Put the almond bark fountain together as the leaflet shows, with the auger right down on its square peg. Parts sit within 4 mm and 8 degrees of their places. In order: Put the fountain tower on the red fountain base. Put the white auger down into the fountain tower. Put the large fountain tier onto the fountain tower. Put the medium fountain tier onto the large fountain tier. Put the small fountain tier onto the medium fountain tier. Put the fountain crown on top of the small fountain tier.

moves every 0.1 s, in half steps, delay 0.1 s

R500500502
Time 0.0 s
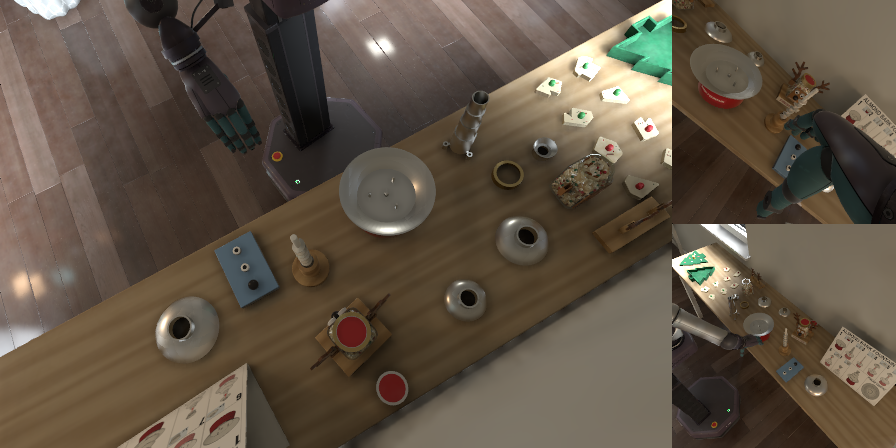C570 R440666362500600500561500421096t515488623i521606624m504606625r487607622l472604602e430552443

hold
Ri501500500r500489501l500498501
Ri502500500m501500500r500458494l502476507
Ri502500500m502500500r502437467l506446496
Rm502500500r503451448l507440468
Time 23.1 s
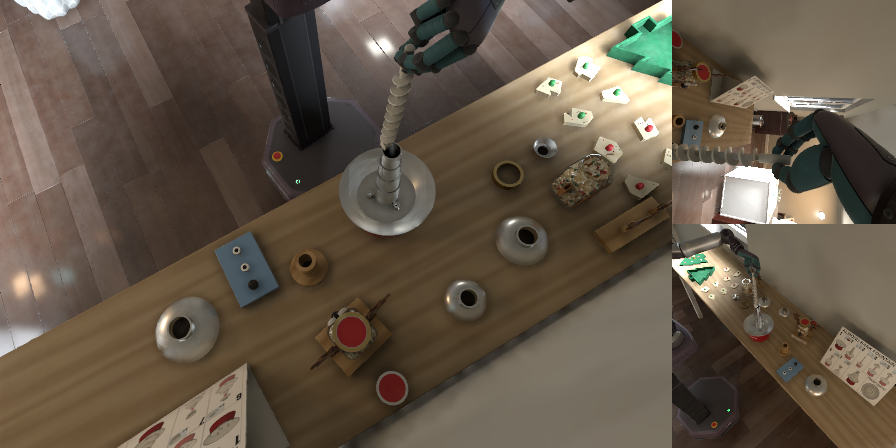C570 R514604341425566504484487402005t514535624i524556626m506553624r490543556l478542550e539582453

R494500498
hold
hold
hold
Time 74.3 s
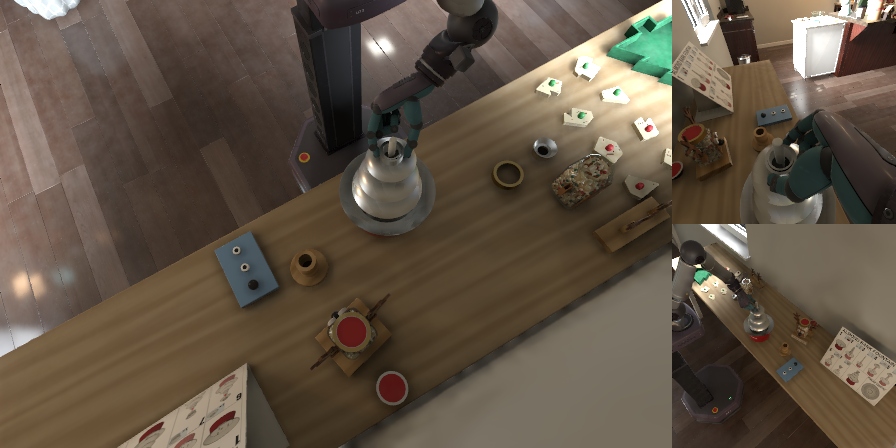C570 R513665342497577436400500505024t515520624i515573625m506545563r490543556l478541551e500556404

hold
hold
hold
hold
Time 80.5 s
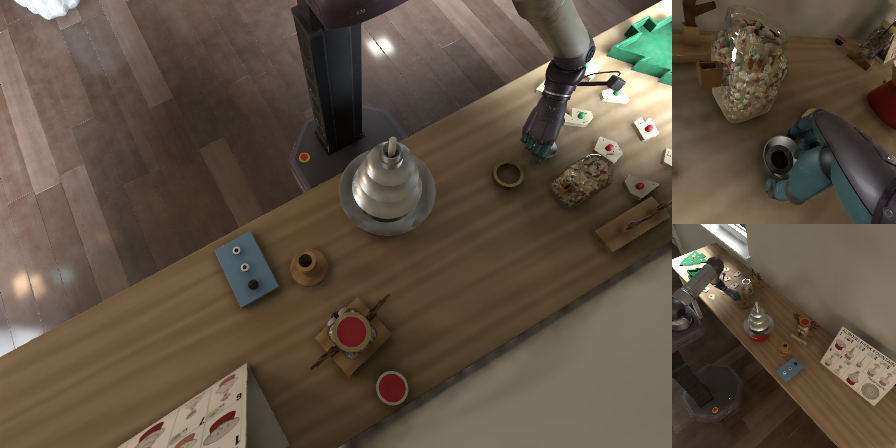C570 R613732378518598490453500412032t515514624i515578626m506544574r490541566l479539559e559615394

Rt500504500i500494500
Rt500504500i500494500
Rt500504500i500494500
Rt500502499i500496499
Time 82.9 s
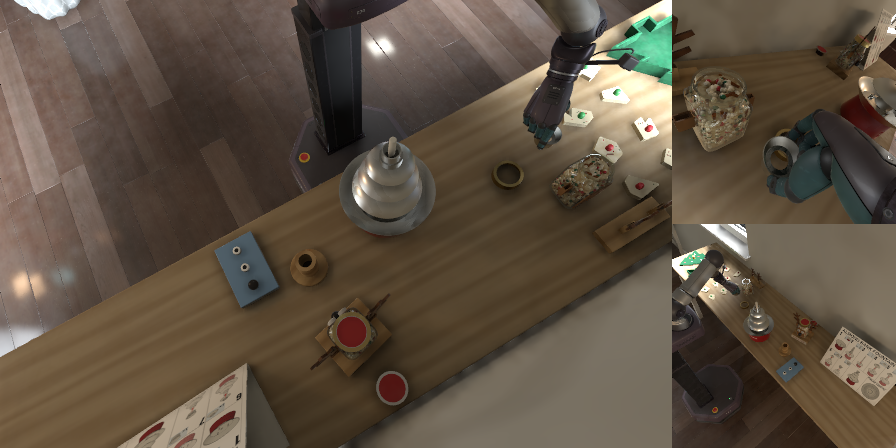C570 R602708374518598489446500416025t515518624i515572625m506545563r490542556l478542551e546594390

R401396465500524500500
R397398466500526500500
R395400464500526502500
R393402465500528502500
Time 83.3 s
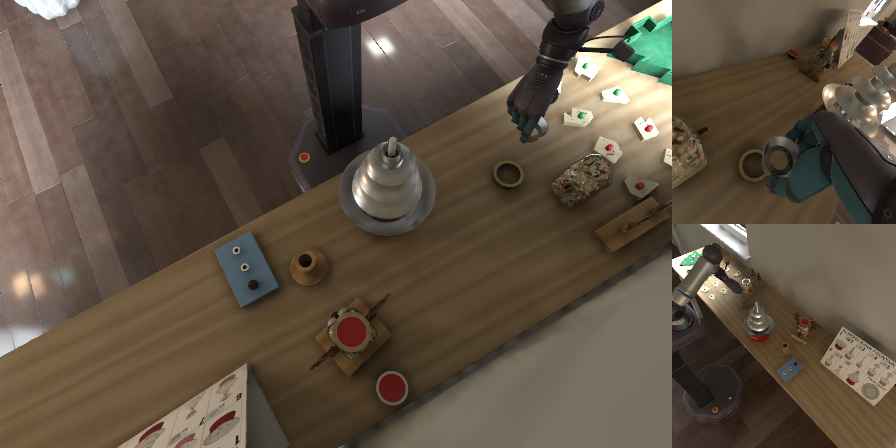C570 R586691368516598487435500424025t515518624i515572625m506545563r490542556l478542551e531579390

R392404463500530502500
R392406463500530500500
R390408461500530500500
R388410461500530500500
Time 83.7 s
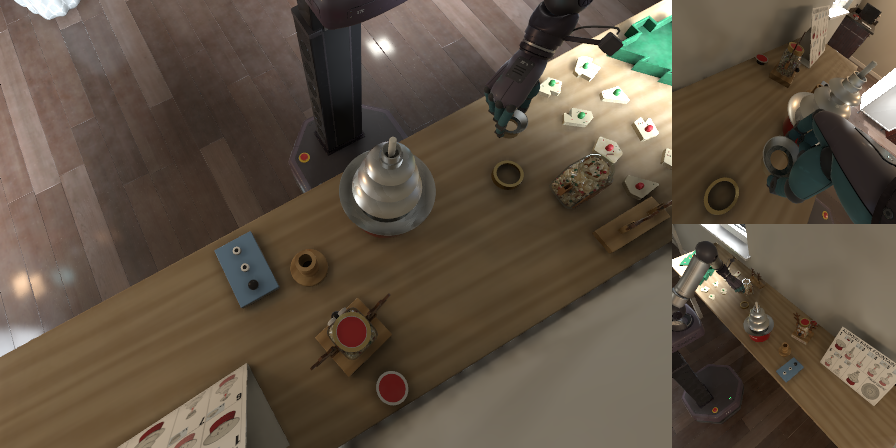C570 R569675362514598484424500436025t515518624i516572625m506545563r490542556l478542551e516566395

R386412462500530502500
R386414462500530502500
R386416462500528502500
R384420460500528500500
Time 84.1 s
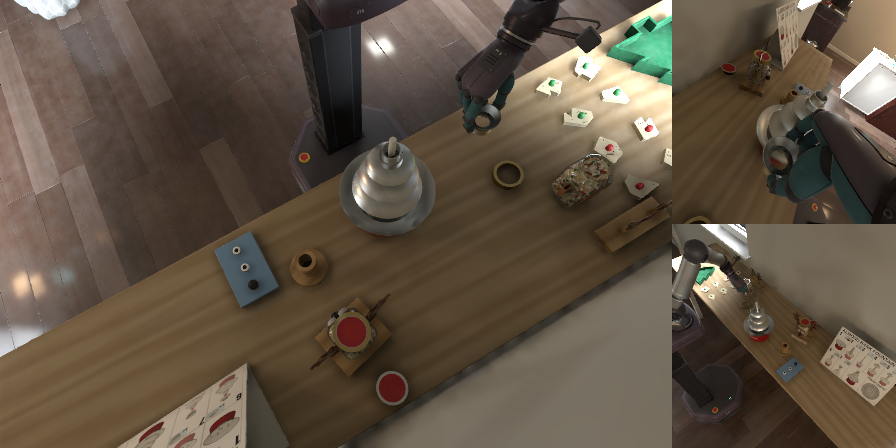C570 R550661355510598482414500449025t515518624i516572625m506545563r490542556l478542551e503556404

R381422459500526500500
R377428457500524500500
R377434457500522500500
R379446457500520500500
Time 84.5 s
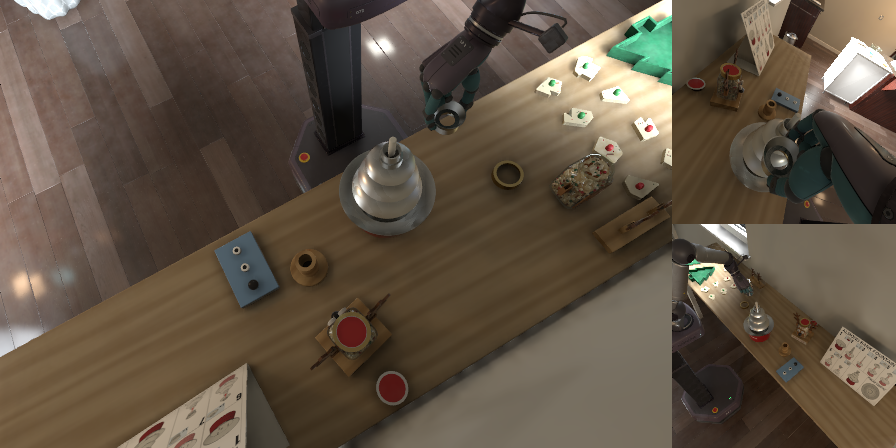C570 R531650349508598481408500462025t515518624i516572625m506545563r490542556l478542551e494550416

R388462461498516500500
R408484470498512502500e473496518
R432502479498508502500
R461510488
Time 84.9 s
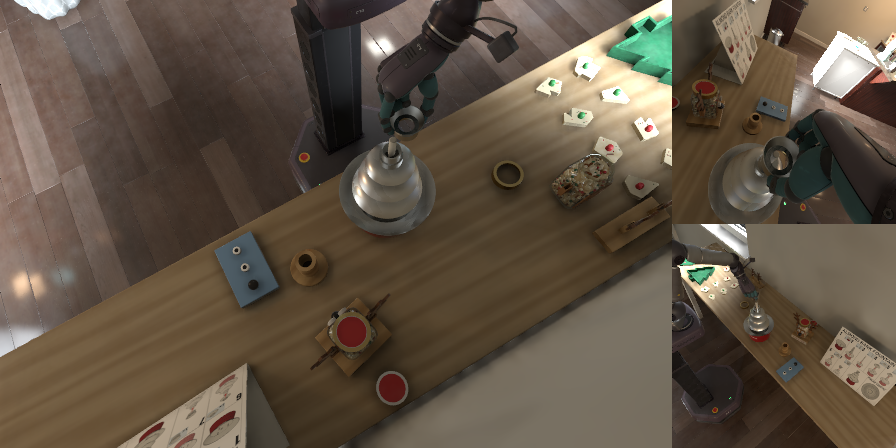C570 R516645343506598480405500469025t515518624i516572625m506545563r490542556l478542551e490548421

R480508494500502500500
hold
Rt502514498i501485497r500501499
hold
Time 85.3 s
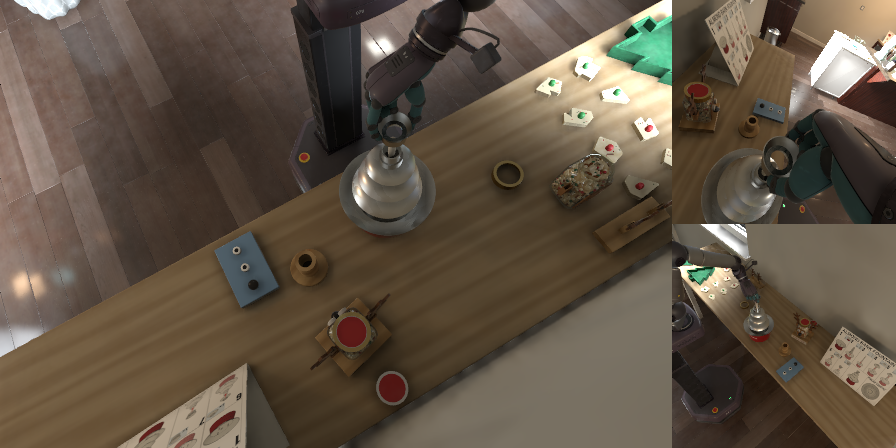C570 R512647342506598481405500470025t515518624i515572625m506545563r490542556l478542551e488548420

hold
R499508504
R499520504
R497536505
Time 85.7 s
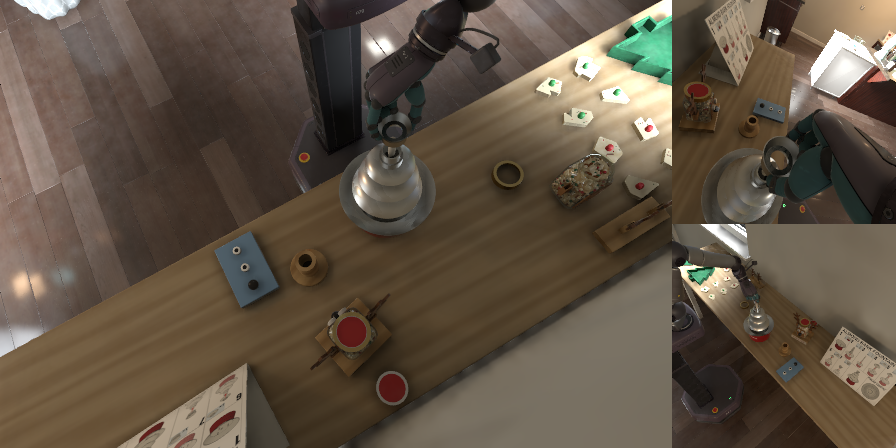C570 R512648342506598480405500470025t516518624i515572625m506545563r490543556l478542551e488549419

R499548504
R499550504
R498546502
R498536502
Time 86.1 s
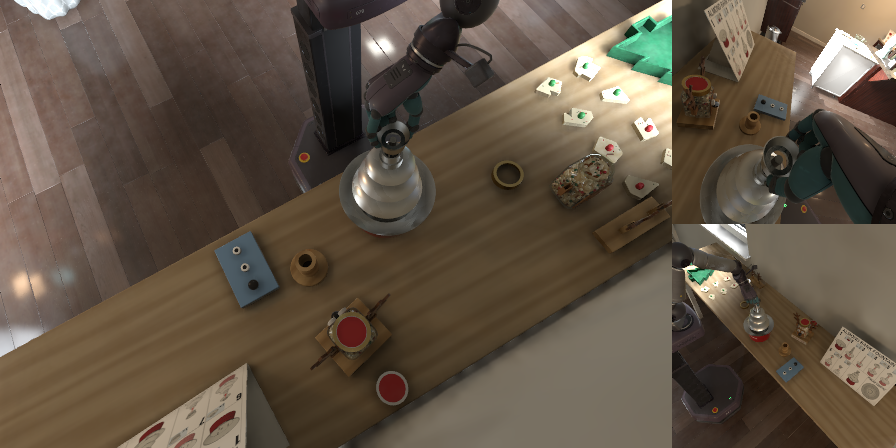C570 R512655342506598481405500470025t516518624i515572625m506545563r490543556l478542551e488550416

R498526502
R498520502
R498518502
R498518502t500514498
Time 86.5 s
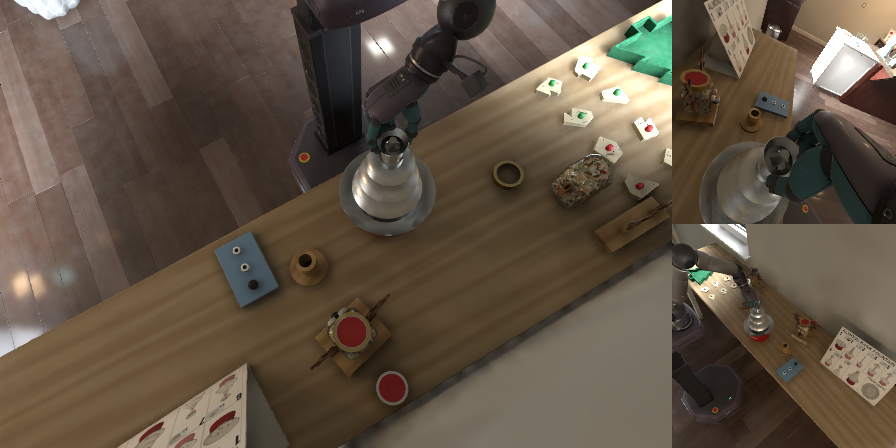C570 R512660342506598480405500470025t516518624i515572625m506545563r490543556l478542551e488552411

R498518502
hold
hold
hold
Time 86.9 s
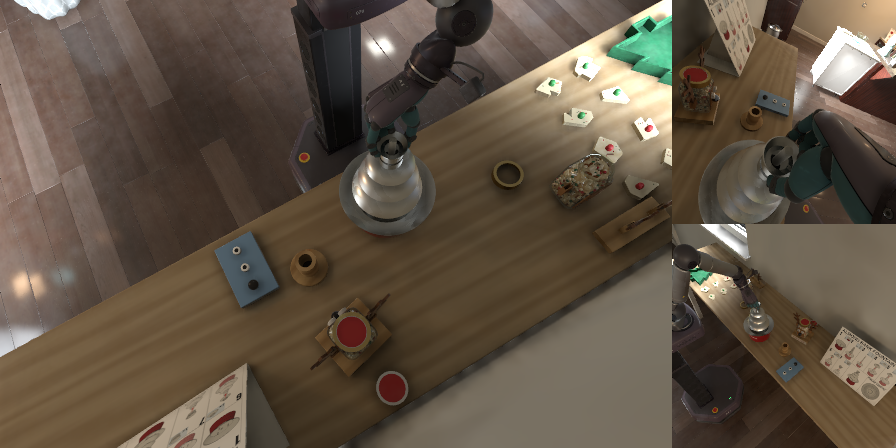C570 R512662342506598480405500470025t515518624i515572625m506545563r490543556l478542551e489553410

hold
Rt500507499i501492499
Rt500499500i500499500
Rt500498500i500502500
Rt500496500i500504500
Rt500490500i500512500m500499503r500499502l500499502
Rt500486500i500516500m500499507r501497503l500499504
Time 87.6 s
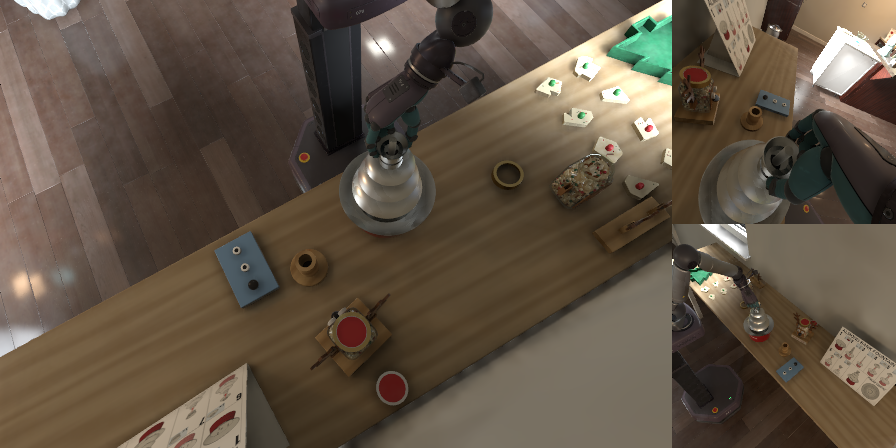C570 R512662342506598480405500470033t515513624i514578626m506545563r490543556l478541552e489553410

Rt500491500i500511500m500498507r500498506l500499503
Rm500500506r500499504l501499505
Rm500500505l501499504
R498500502r500500502l501499504
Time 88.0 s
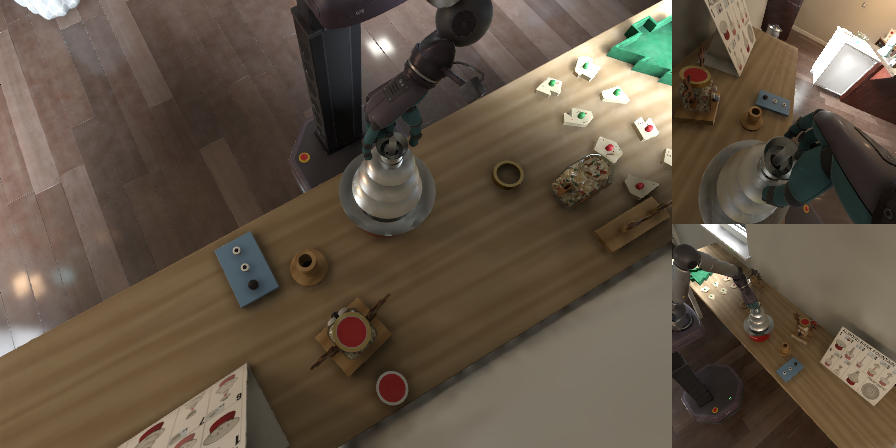C570 R512662342506598480405500470047t515504624i514589626m506543572r490540562l479540557e489553410

R496492503i501500500r500500502l500500502
R497480505r500500502
R496460509r500500502l500500501
R495444513r500500502
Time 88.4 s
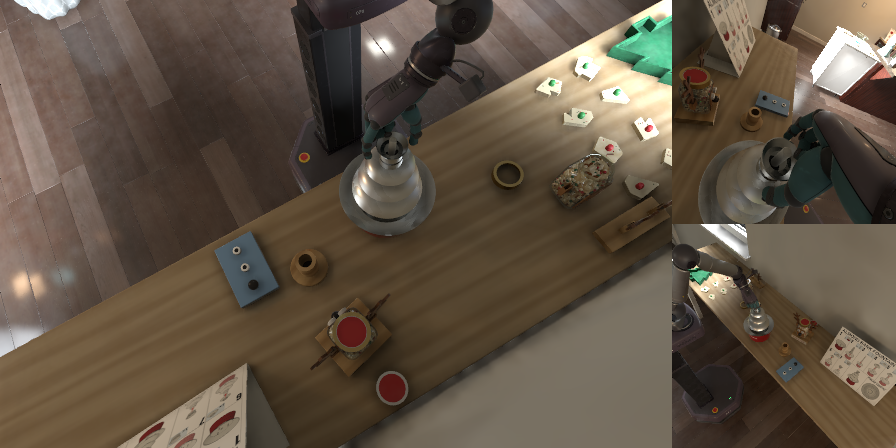C570 R512660343506598480405500470047t515504624i515589626m506543574r490540564l478539559e488552412

R495432515r500500502
R493426518
R493426528
R489432547
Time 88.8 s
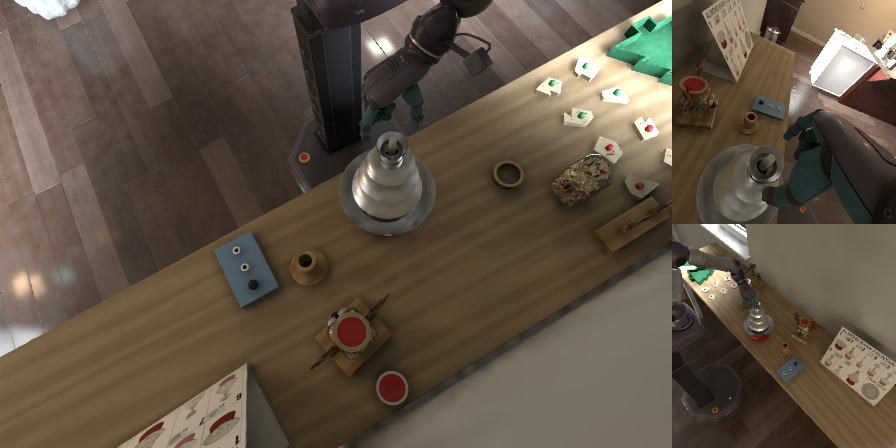C570 R512650345506598480405500470047t515504624i515589626m506543574r490540566l478539560e488549419

R487442568
R484454581
R487468578
R487480566
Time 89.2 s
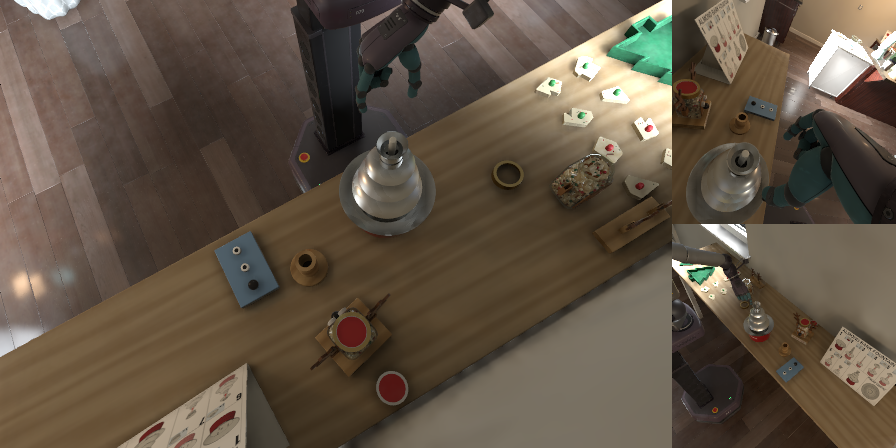C570 R510640357506598480405499470047t515504624i515589626m506543574r490540566l478539560e492543441

R491490547
hold
hold
hold
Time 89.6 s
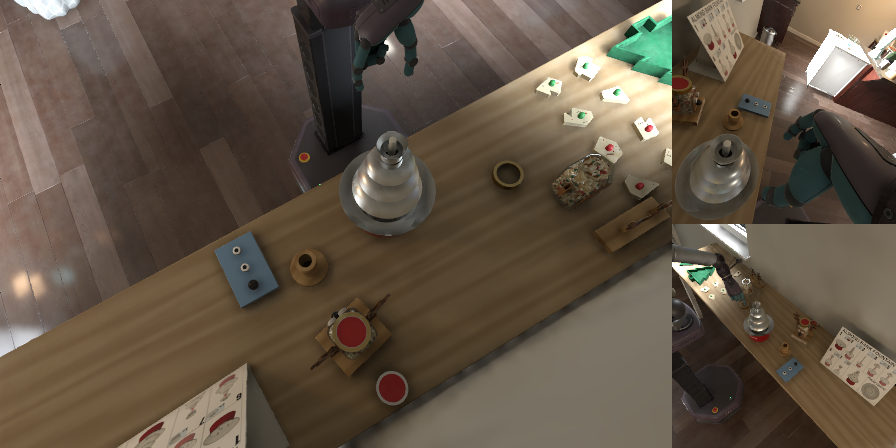C570 R509639363506598480405500470047t515504624i515589626m506543574r490540566l478539560e494542449

hold
hold
hold
hold
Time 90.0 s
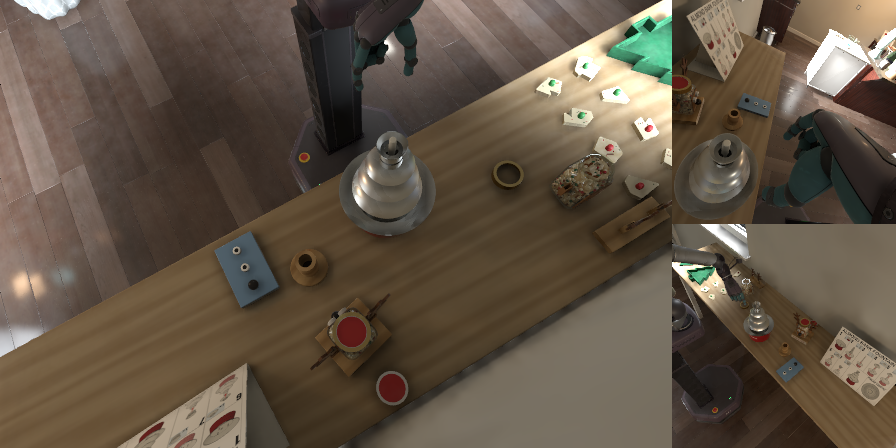C570 R509639363506598480405500470047t515504624i515589626m506543574r490540566l478539560e494542449

hold
hold
hold
hold
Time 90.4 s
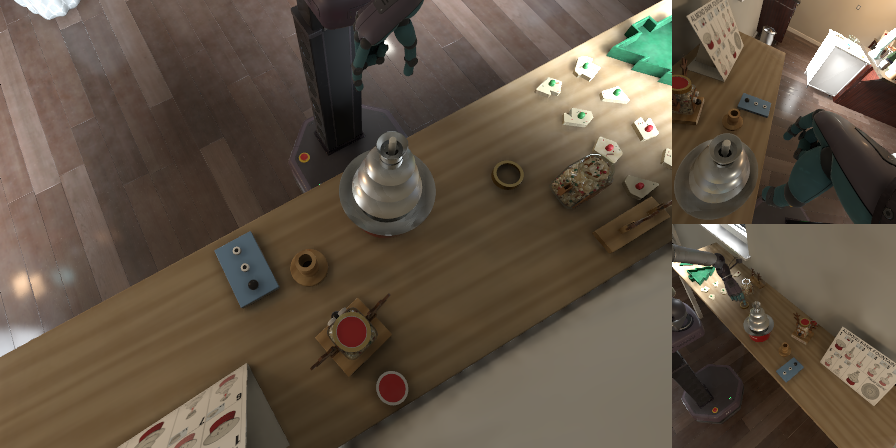C570 R509639362506598480405500470047t515504624i515589626m506543574r490540566l478539560e494542449

done
